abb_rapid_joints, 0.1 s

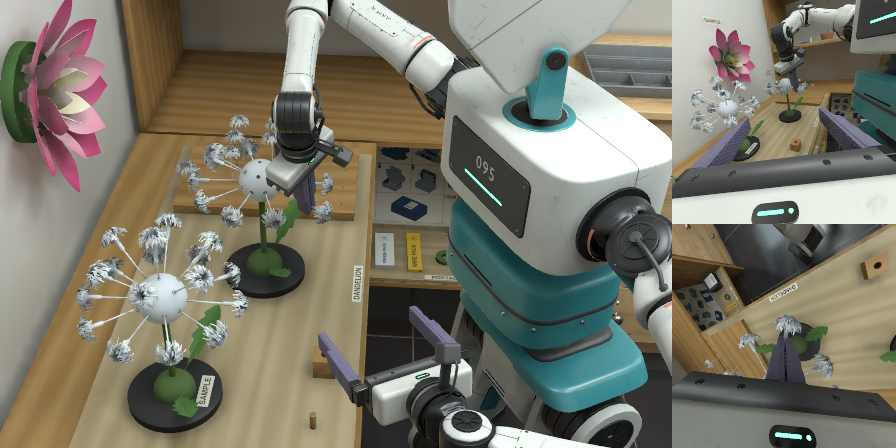R joints -48 121 45 131 -77 92 -56, 289 -332 987, -19 -30 -94, 85 43 -31, 1. L joints 50 72 -66 119 156 -45 90, 361 79 1064, -1 -98 -17, -100 1 0, 128. Torso joints 391. Base. Camera 781 881 1924, -33 -73 -60, -91 41 1
T_ROB_R: MoveAbsJ [-47.7,121.1,44.9,131.3,-77.3,92.1,-56.4], vmax, fine, tool0;
T_ROB_R: g_MoveTo 0.8;
T_ROB_L: MoveAbsJ [50.4,72.3,-66.1,119.1,155.8,-45.0,90.4], vmax, fine, tool0;
T_ROB_L: g_MoveTo 128.0;
Set_torso [391.2];
Set_base [0.0,0.0,0.0];

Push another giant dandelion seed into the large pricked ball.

T_ROB_R: MoveAbsJ [-47.4,120.5,44.6,131.2,-77.7,92.3,-57.0], vmax, fine, tool0;
T_ROB_R: g_MoveTo 0.0;
T_ROB_L: MoveAbsJ [50.3,72.3,-66.1,119.0,155.9,-45.1,90.3], vmax, fine, tool0;
Set_base [-0.1,0.0,0.0];
